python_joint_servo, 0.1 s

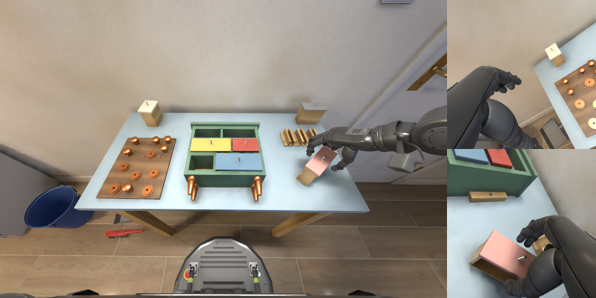R joints 99 91 -87 129 95 -57 -3, 380 -301 92, 0 0 -100, 76 65 0, 60, tips 15 9 125, 24 84 125, 7 84 125, -10 40 66, -21 39 59. L joints 37 110 16 108 112 -91 22, 327 418 368, 0 0 -100, -100 0 0, 96, tips 15 12 123, 21 -106 124, 4 -106 125, -13 -107 122, -28 -104 102. Torso joints 212. Base. Head 0 46. Camera 131 0 470, 60 0 -80, 0 -100 0
right.servo_j([1.721, 1.582, -1.523, 2.244, 1.657, -0.987, -0.056])
right.gripper.move(0.060)
right.move_thumb(0.015, 0.009, 0.125)
right.move_index(0.024, 0.084, 0.125)
right.move_middle(0.007, 0.084, 0.125)
right.move_ring(-0.010, 0.040, 0.066)
right.move_little(-0.021, 0.039, 0.059)
left.servo_j([0.646, 1.924, 0.271, 1.877, 1.949, -1.593, 0.381])
left.gripper.move(0.096)
left.move_thumb(0.015, 0.012, 0.123)
left.move_index(0.021, -0.106, 0.124)
left.move_middle(0.004, -0.106, 0.125)
left.move_ring(-0.013, -0.107, 0.122)
left.move_little(-0.028, -0.104, 0.102)
torso.move(0.212)
base.move(0.000, 0.000, 0.000)
head.move(0.001, 0.800)

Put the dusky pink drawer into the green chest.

right.servo_j([1.721, 1.584, -1.523, 2.244, 1.656, -0.985, -0.057])
right.gripper.move(0.058)
right.move_thumb(0.015, 0.011, 0.125)
right.move_index(0.024, 0.082, 0.125)
right.move_middle(0.007, 0.082, 0.125)
